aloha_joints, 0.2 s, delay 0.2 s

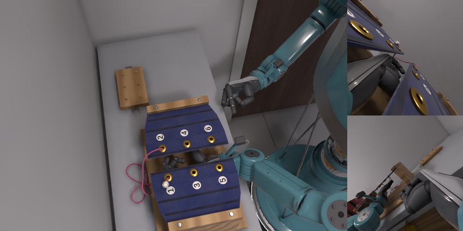R joints -23 27 -18 99 7 28 96, 351 -157 812, 45 89 0, 89 -45 0, 0, tips 21 44 80, 18 47 124, 6 44 74. L joints 48 4 -95 59 117 61 37, 572 -64 845, 63 -78 5, -78 -63 0, 14, tips 17 -26 106, 17 -68 107, 6 -44 74. Torso joints 303. Base. Camera 636 326 1674, -11 -51 -85, -97 25 -3
[0.844, 0.064, -1.655, 1.026, 2.037, 1.062, 0.639, 0.15, 0.017, -0.026, 0.106, 0.017, -0.068, 0.107, 0.006, -0.044, 0.074, -0.398, 0.465, -0.315, 1.734, 0.126, 0.489, 1.669, 0.00, 0.021, 0.044, 0.080, 0.018, 0.047, 0.124, 0.006, 0.044, 0.074, 0.303, 0.000, 0.000, 0.000]

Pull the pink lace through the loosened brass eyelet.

[0.863, 0.000, -1.652, 0.876, 1.955, 1.054, 0.801, 0.15, 0.017, -0.026, 0.106, 0.017, -0.067, 0.107, 0.006, -0.044, 0.074, -0.398, 0.465, -0.315, 1.734, 0.126, 0.489, 1.669, 0.00, 0.021, 0.044, 0.080, 0.018, 0.048, 0.125, 0.007, 0.043, 0.074, 0.303, 0.000, 0.000, 0.000]
